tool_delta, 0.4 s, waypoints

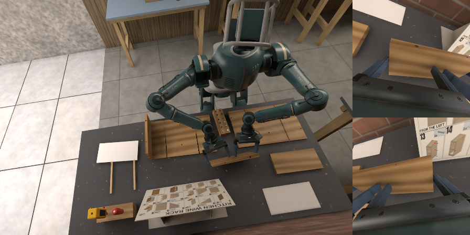R 157 1029 288, 32 72 -62, -94 14 -33, 109. L 311 1030 316, -3 71 -70, -99 -14 -9, 110. Base. Camera 1105, -7 87 48, 100 8 0

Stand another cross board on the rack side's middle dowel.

R494501491504517495498 L491524493496526504500 B500500500
